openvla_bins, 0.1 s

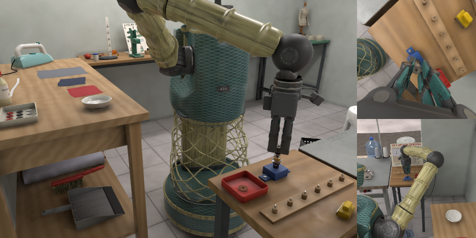R 261 65 695, 2 93 38, -40 35 -85, 18. Base. Camera 420, -1 -93 -38

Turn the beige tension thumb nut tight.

128 128 128 128 168 145 21 128 128 128
